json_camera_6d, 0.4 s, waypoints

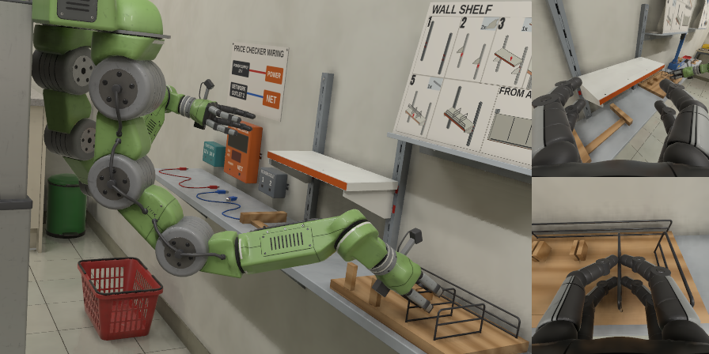R 323 241 1282, 67 54 51, 47 22 -86, 1, tips 19 -10 147, 18 7 148, -18 7 148, -18 -10 147. L -65 -147 1767, 93 31 -21, -27 16 -95, 110, tips 18 63 147, 18 -62 147, -18 -63 147, -18 63 147. Base. Camera 523, 11 -97 -20
{"right": {"position": [0.323, 0.241, 1.282], "rotation": [0.577, -0.811, 0.101, 0.466, 0.225, -0.856], "gripper": 0.001, "thumb": [0.019, -0.010, 0.147], "index": [0.018, 0.007, 0.148], "middle": [-0.018, 0.007, 0.148], "ring": [-0.018, -0.010, 0.147]}, "left": {"position": [-0.065, -0.147, 1.767], "rotation": [0.259, -0.937, -0.234, -0.273, 0.161, -0.948], "gripper": 0.110, "thumb": [0.018, 0.063, 0.147], "index": [0.018, -0.062, 0.147], "middle": [-0.018, -0.063, 0.147], "ring": [-0.018, 0.063, 0.147]}, "base": [0.000, 0.000, 0.000]}

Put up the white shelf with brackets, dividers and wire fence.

{"right": {"position": [0.325, 0.230, 1.279], "rotation": [0.577, -0.810, 0.102, 0.466, 0.225, -0.856], "gripper": 0.000, "thumb": [0.019, -0.003, 0.144], "index": [0.018, -0.001, 0.143], "middle": [-0.018, -0.001, 0.143], "ring": [-0.018, -0.002, 0.144]}, "left": {"position": [-0.065, -0.147, 1.767], "rotation": [0.259, -0.937, -0.234, -0.275, 0.161, -0.948], "gripper": 0.110, "thumb": [0.018, 0.063, 0.147], "index": [0.018, -0.063, 0.147], "middle": [-0.018, -0.063, 0.147], "ring": [-0.018, 0.064, 0.147]}, "base": [0.000, 0.000, 0.000]}
